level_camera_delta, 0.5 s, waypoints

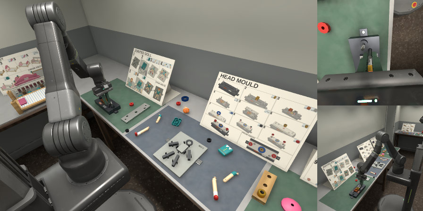R -400 614 896, 0 100 -1, -73 -1 -68, 11. Base. Camera 687, -7 60 79, 99 11 0

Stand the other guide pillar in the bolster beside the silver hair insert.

R500511501500500499489 B500500500
